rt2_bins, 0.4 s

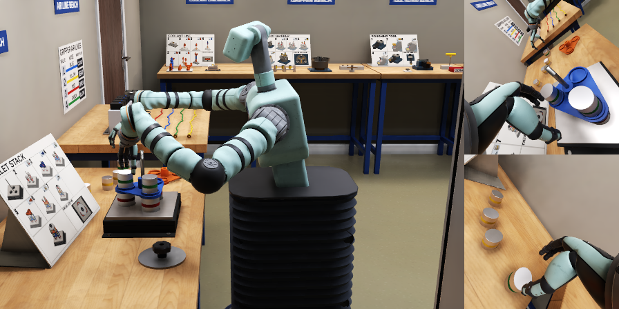R 622 -316 122, 0 1 -100, 97 24 0, 60, tips 13 3 105, 18 76 106, 3 76 106. L 505 227 201, 1 0 -100, -49 87 -1, 58, tips 12 -3 105, 18 -74 105, 3 -74 105. Base. Camera 225 1801 707, -2 -96 -28, -100 2 0

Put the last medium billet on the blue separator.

0 132 121 113 127 128 127 63 128 128 128 128 128 128 128 128 128 113 183 112 129 129 136 72 128 128 128 128 128 128 128 128 128 128 128 128
